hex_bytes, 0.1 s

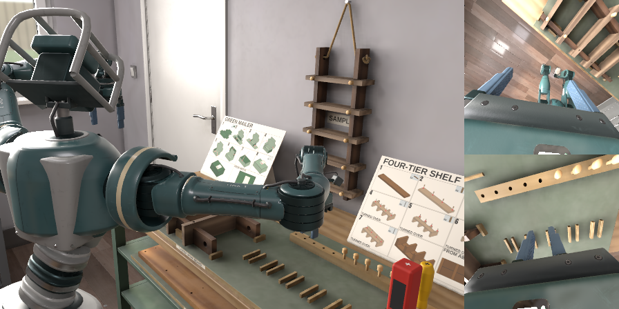R 211 512 1009, 0 100 0, 62 -1 -78, 28. L -420 287 1355, 0 100 0, 88 0 -47, 110. Base. Camera 643, 0 28 96, 100 0 0

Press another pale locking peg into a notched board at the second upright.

8A5816828800800800BE2800800800800800800000800800800
